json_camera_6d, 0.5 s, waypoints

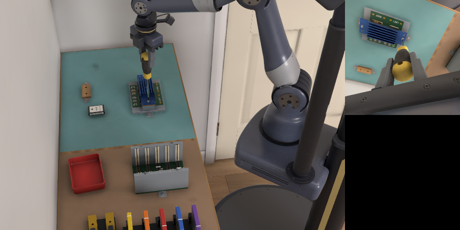R -83 -179 1672, 0 73 69, 68 51 -53, 31. Base. Camera 1245, 0 -72 -69
{"arm": {"position": [-0.083, -0.179, 1.672], "rotation": [0.734, -0.465, 0.495, 0.679, 0.505, -0.533], "gripper": 0.031}, "base": [0.000, 0.000, 0.000]}

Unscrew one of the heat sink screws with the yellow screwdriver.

{"arm": {"position": [-0.082, -0.177, 1.671], "rotation": [0.905, 0.296, -0.305, -0.425, 0.621, -0.658], "gripper": 0.000}, "base": [0.000, 0.000, 0.000]}
